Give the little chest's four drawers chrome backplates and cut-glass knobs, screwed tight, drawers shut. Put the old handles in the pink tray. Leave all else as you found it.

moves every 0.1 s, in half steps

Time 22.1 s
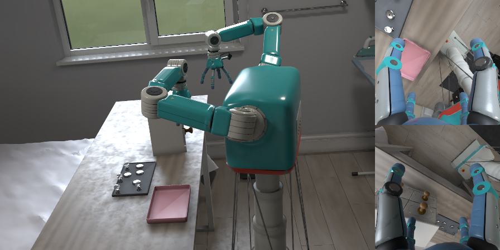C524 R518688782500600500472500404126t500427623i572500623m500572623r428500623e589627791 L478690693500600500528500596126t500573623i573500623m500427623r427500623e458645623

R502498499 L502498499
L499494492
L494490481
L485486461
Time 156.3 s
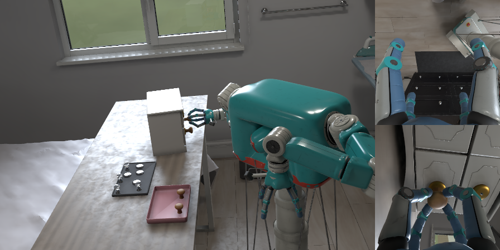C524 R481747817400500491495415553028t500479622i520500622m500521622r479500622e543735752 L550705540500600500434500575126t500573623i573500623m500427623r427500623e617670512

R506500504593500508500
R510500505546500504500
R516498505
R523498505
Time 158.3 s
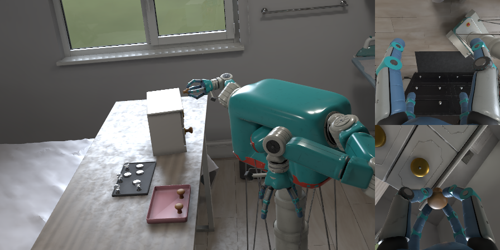C524 R481706821404506471490401511028t500479622i520500622m500521622r479500622e546717767 L550705540500600500434500575126t500573623i573500623m500427623r427500623e617670512

R443386479498474486500
R429400464496472482500i489501495r512501495
R421416452496470480500i489501495r512501495
R413430440494470477500t500509496i489501495r512501495
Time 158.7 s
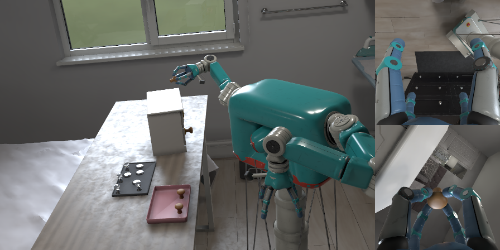C524 R465686811415518451474404510028t500480622i520500622m500521622r479500622e538703775 L550705540500600500434500575126t500573623i573500623m500427623r427500623e617670512

R406448432496470474500i489501495r512501495
R404464424496472474500i489501495r512501495
R404478418495474472500i489501495r512501495
R406490411495476472500i489501495r512501495
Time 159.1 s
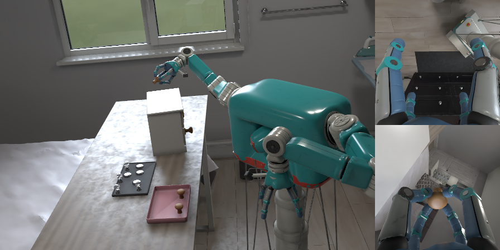C524 R444680793432532434453412506028t500480622i520500622m500521622r479500622e524694777 L550705540500600500434500575126t500573623i573500623m500427623r427500623e617670512

R409500408497478472500t500506498i494502498m499493498r508502498
R415508406500480473500i494502498r508502498
R417514401501480472500i493502497m499492497r509502496
R423520399502482474500t500508496i491502496m499490495r511502495
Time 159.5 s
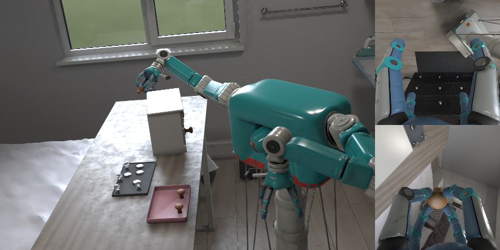C524 R425683771451544425435424498029t500479622i521500622m500522622r479500622e508690774 L550705540500600500434500575126t500573623i573500623m500427623r427500623e617670512

R428524395504484473500t500509496i490502496m499488495r512502495
R434528393507486475500i489502496r512502495
R438530392507486477500i489502495r512502494e426478465
R445534388510486478500i489502495m499488495r512502494
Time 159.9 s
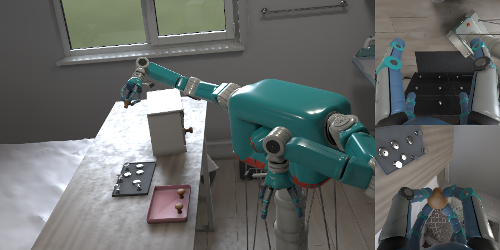C524 R411691747469555422423438487028t500480622i520500622m500521622r479500622e495688768 L550705540500600500434500575126t500573623i573500623m500427623r427500623e617670511

R451536388512488479500i489502495m499488495r512502495
R459540385515490482500i489502495m499488495r512502495
R464544383519492481500i489502496m499488495r512502495
R474548382522492482500i489502496m499488495r512502495
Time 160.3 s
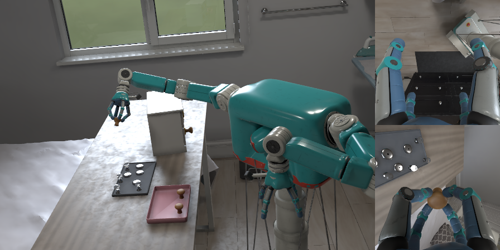C524 R401701721485568428416453473028t500480622i520500622m500521622r479500622e483685760 L550705540500600500434500575126t500573623i573500623m500427623r427500623e617670512

R481550384523492486500i489502496m499488495r512502495
R490554385523492488500i489502495m499488495r512502495
R496558385525492488500i489502495m499488495r512502495
R507560384528490489500i489502495m499488495r512502495
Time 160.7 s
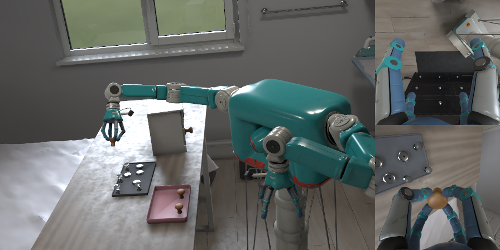C524 R398712699495580440414466462028t500480622i520500622m500521622r479500622e472684751 L550705540500600500434500575126t500573623i573500623m500427623r427500623e617670512

R517560383529490493500i489502495m499488495r512502495
R528560386530490495500i489502495m499488495r512502495
R540560390530488495500i489502495m499488495r512502495
R551560393528488497500i490502495m499488495r512502495
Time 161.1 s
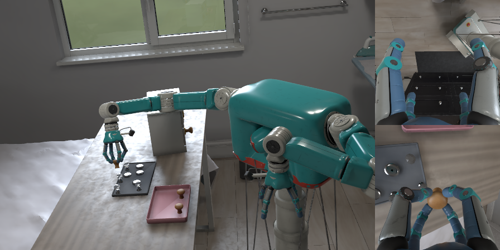C524 R404728672506592462417483447028t500480622i520500622m500521622r479500622e463689738 L550705540500600500434500575126t500573623i573500623m500427623r427500623e617670512

R561558396528488497500i490502495m499488495r512502495e461532412
R571554401527488500500i490502495m499488495r512502495
R579552405528488501500i489503496m499488495r512502495
R589550410527490504500i490503496m499488495r512503495
